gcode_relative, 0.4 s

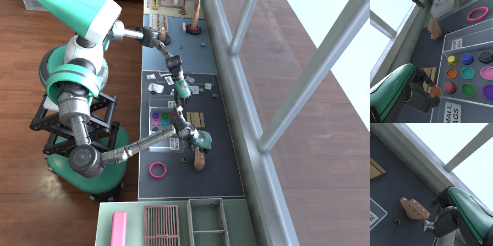R 582 -337 926, 0 1 -100, 97 26 0, 20, tips 15 22 124, 15 71 125, 6 43 74, -10 40 66, -22 39 60. L 512 -22 837, 0 0 -100, -64 77 0, 15, tips 15 -26 124, 15 -65 125, 7 -45 62, -10 -42 56, -22 -42 51. Base. Camera 401 -926 1827, 11 62 -78, 99 0 14

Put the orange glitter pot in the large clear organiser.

T1 G91 G1 X0.0 Y0.0 Z0.0 A0.0 B0.0 C0.0 S20.2
T2 G91 G1 X-8.8 Y-63.4 Z-22.0 A0.0 B0.0 C-4.3 S0.2
